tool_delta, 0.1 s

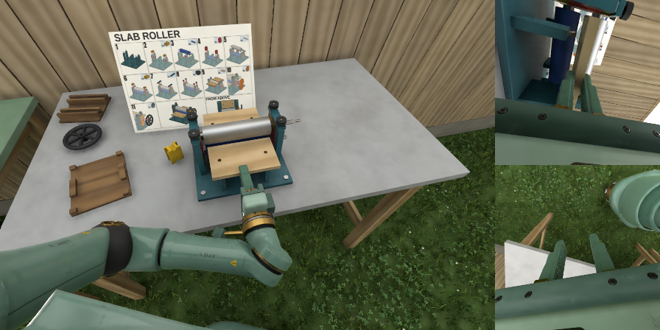R 463 250 78, 0 100 2, -70 1 -71, 36. L -9 450 326, -22 -1 97, 0 -100 -1, 11. Base. Head 12 52. Camera 551, 0 79 61, 100 0 0

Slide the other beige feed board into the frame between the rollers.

R500500500 L500497501500500500489 B500500500
